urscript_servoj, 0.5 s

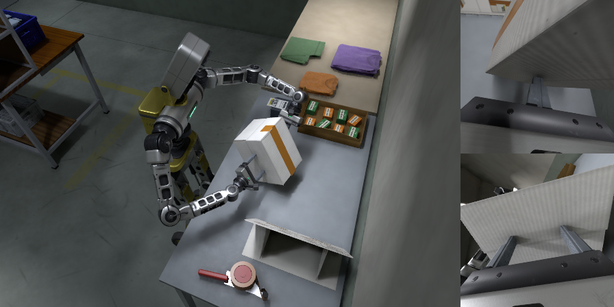R joints 25 45 -52 105 141 -25 -39, 431 -28 188, 33 94 -3, 51 -20 -84, 90. L joints 76 41 -77 68 117 -86 -86, 505 173 203, -22 -59 -78, -94 35 0, 0. Torso joints 472. Base. Camera 645 -933 1411, -23 59 -77, 95 32 -4
servoj([0.4294, 0.7831, -0.9018, 1.8325, 2.4632, -0.4327, -0.6775]) # right
rq_move(47) # right
servoj([1.3236, 0.7142, -1.3373, 1.1829, 2.0493, -1.5063, -1.5040]) # left
rq_move(255) # left
set_torso([0.472])
set_base([0.000, 0.000, 0.0000])

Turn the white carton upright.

servoj([0.3841, 0.7126, -0.8996, 1.8180, 2.4392, -0.4087, -0.1003]) # right
servoj([1.2788, 0.7822, -1.3344, 1.2638, 2.0637, -1.4653, -1.4984]) # left
rq_move(252) # left
set_base([0.000, 0.000, -0.0003])
